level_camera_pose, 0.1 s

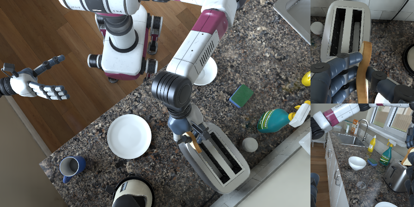R -311 685 216, 97 7 25, 26 -36 -90, 126, tips 0 -75 145, 23 74 147, 0 74 147, -23 74 147. L 110 680 17, 32 84 -44, -80 -1 -59, 4, tips 0 11 145, 23 -9 146, 0 -11 147, -23 -8 147. Camera 1007, 0 98 17, 100 0 0
R422671304597507525526464410126t500500500i500500500m500500500r500500500 L528670254532584456420499441004t500500500i500500500m500500500r500500500

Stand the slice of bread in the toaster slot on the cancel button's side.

L542671249531584455418500443001t500498500m500501500
